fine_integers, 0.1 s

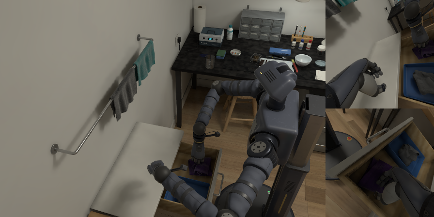R 378 -11 53, 8 -37 -93, -20 90 -37, 22, tips 15 28 124, 21 65 125, 4 65 125, -12 66 122, -27 68 109. L 506 312 257, 6 -7 -100, -58 81 -9, 26, tips 15 -27 124, 21 -67 125, 4 -67 125, -13 -68 122, -28 -70 110. Base. Camera 159 1063 1458, 28 -68 -68, -94 -33 -6
37835,-1138,5268,-3353,30247,-5885,2169,1496,2849,12424,2106,6497,12519,423,6538,12500,-1212,6582,12175,-2729,6806,10924,50572,31189,25694,-9538,29578,-1359,2568,1487,-2656,12449,2063,-6736,12507,409,-6714,12501,-1256,-6800,12191,-2769,-6982,10957,0,0,0

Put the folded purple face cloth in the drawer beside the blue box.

37847,-1126,4756,-3352,30243,-5874,2184,1511,2832,12387,2108,6431,12519,420,6531,12503,-1216,6660,12180,-2736,6825,10922,50583,31175,25710,-9538,29578,-1358,2578,1506,-2665,12405,2084,-6740,12480,407,-6689,12502,-1258,-6793,12194,-2761,-6966,10956,0,0,3
